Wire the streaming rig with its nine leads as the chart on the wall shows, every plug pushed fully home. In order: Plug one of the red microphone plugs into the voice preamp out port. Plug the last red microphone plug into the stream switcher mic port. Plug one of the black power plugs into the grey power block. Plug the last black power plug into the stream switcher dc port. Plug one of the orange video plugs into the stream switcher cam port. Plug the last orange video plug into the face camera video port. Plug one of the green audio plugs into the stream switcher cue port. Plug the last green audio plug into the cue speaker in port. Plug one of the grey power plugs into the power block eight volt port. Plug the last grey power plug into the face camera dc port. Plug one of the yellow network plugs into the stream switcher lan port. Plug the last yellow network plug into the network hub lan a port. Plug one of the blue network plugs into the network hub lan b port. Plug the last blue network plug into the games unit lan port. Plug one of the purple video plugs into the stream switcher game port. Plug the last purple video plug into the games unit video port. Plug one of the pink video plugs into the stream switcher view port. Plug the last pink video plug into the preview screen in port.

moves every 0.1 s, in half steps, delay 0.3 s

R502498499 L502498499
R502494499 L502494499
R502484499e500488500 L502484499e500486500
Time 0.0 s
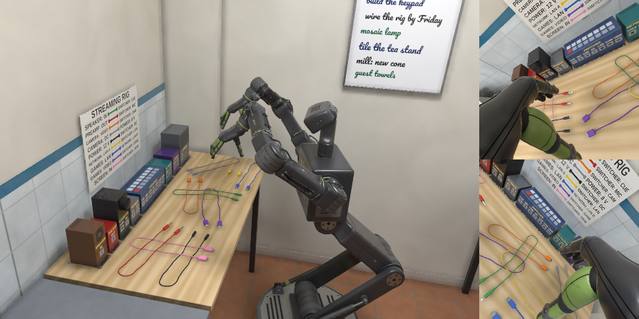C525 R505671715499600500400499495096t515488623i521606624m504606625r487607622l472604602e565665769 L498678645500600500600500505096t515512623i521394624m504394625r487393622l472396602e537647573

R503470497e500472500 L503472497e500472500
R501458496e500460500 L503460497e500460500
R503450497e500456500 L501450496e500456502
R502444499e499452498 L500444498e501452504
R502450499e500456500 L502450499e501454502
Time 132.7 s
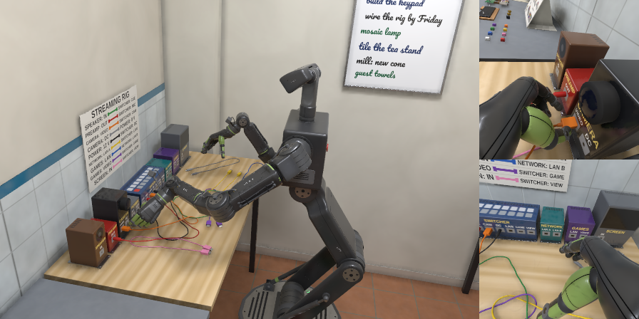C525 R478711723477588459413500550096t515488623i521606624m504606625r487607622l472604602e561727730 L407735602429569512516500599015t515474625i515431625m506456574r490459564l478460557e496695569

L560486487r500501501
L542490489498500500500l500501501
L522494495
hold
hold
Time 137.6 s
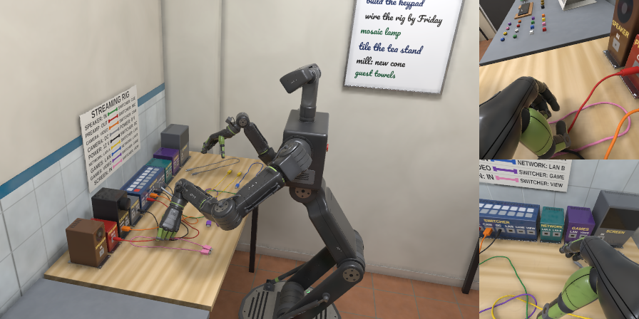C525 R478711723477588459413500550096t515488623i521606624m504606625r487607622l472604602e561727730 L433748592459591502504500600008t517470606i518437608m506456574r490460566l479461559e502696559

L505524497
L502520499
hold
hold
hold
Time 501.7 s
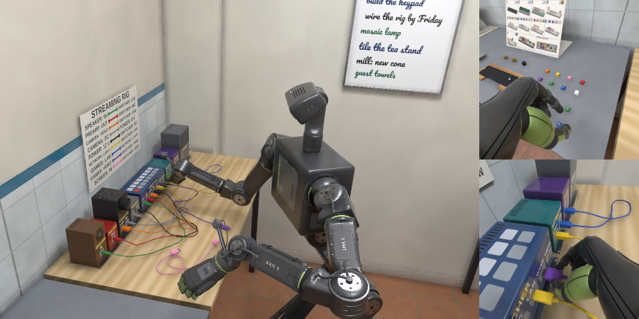C525 R422742699438578513527505596004t514538624i515568624m507545562r489543556l478542551e517724646 L476712484472588539583501556010t515471624i515435626m506457574r490460566l479461559e574671436

R493500503507496497500t506527488i505473490
R489502502513492497500t507529486i506471488
R487500501t507530486
R485500501502502500500
R484500500498506501500
R482500500495506503500
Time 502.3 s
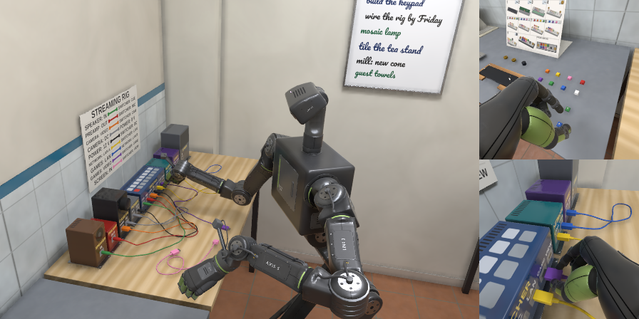C525 R422742700439578515525500597003t514538624i515567624m507545562r489543556l478542551e517724647 L476712484472588539583501556010t515471624i515435626m506457574r490460566l479461559e574671436

R480500499495504503500
R478500499497504503500
R482500498t505530485
R485498494500500502500
hold
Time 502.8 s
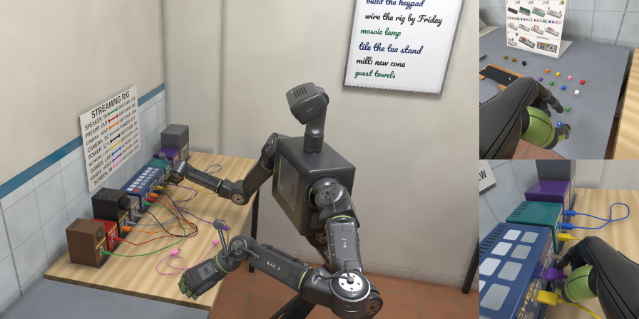C525 R421741699440578517529502596003t513539624i515568624m507545562r489543556l478542551e514722645 L477712484472588539583501556010t515471624i515435626m506457574r490460566l479461559e574671436

R488500499t508527487
R490500500501494502500
R493500503502492500500
R495500503502492500500
R497500503502494500500
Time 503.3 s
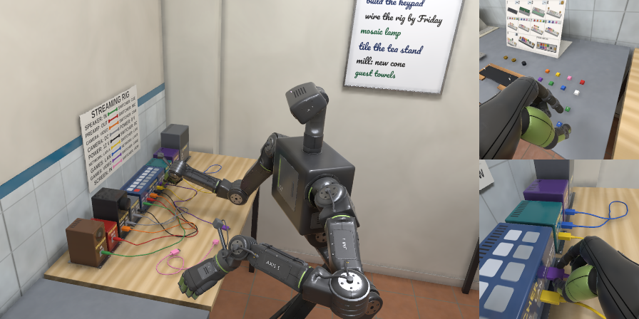C525 R420742699440578518531502595002t510541622i514570624m507545562r489543556l478542551e512722645 L477712484472588539583501556010t515471624i515435626m506457574r490460566l479461559e574671436

R495500503502494500500
hold
hold
Rt506521491i504475492
Rt502507497i501491498
